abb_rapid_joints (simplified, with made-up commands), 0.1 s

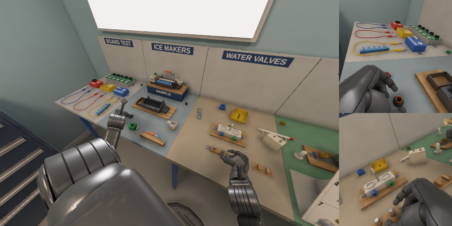R joints 11 9 -46 119 -20 -64 101, 430 47 60, 41 71 -57, 87 -50 0, 18, tips 15 23 124, 15 70 125, 6 43 75, -10 40 66, -22 39 60. L joints -16 17 49 119 2 -66 87, 281 633 47, 69 18 -70, 26 -97 0, 20, tips 15 -23 124, 15 -72 125, 6 -43 75, -10 -41 66, -21 -40 60. Torso joints 297. Base. Head 42 42. Camera 69 58 572, 52 50 -69, 67 -74 -2
T_ROB_R: MoveAbsJ [10.6,9.4,-45.8,119.3,-19.7,-64.4,101.0], v10, fine, tool0;
T_ROB_R: g_MoveTo 18.5;
T_ROB_R: Set_thumb [14.9,23.2,124.5];
T_ROB_R: Set_index [15.0,70.1,125.4];
T_ROB_R: Set_middle [6.3,43.2,74.6];
T_ROB_R: Set_ring [-9.9,40.1,66.4];
T_ROB_R: Set_little [-21.5,38.9,60.1];
T_ROB_L: MoveAbsJ [-16.1,16.7,48.9,118.9,2.1,-66.1,87.0], v10, fine, tool0;
T_ROB_L: g_MoveTo 19.8;
T_ROB_L: Set_thumb [14.9,-22.8,124.2];
T_ROB_L: Set_index [14.8,-72.0,125.0];
T_ROB_L: Set_middle [6.3,-43.2,74.5];
T_ROB_L: Set_ring [-9.6,-40.6,65.8];
T_ROB_L: Set_little [-21.3,-39.5,59.6];
Set_torso [296.5];
Set_base [0.0,0.0,0.0];
Set_head [42.5,42.0];

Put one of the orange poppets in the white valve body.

T_ROB_R: g_MoveTo 18.8;
T_ROB_R: Set_thumb [14.7,22.9,124.5];
T_ROB_R: Set_index [14.7,70.4,125.4];
T_ROB_R: Set_middle [6.2,43.2,74.3];
T_ROB_R: Set_ring [-10.3,40.6,66.2];
T_ROB_R: Set_little [-20.7,38.8,59.6];
T_ROB_L: MoveAbsJ [-15.7,17.1,48.8,116.4,1.8,-64.1,86.7], v100, fine, tool0;
T_ROB_L: g_MoveTo 16.1;
T_ROB_L: Set_thumb [14.9,-25.8,124.2];
T_ROB_L: Set_index [14.7,-69.3,125.0];
T_ROB_L: Set_middle [6.2,-44.1,74.4];
T_ROB_L: Set_ring [-9.7,-40.9,66.0];
T_ROB_L: Set_little [-20.9,-39.7,59.7];
Set_head [42.3,42.1];
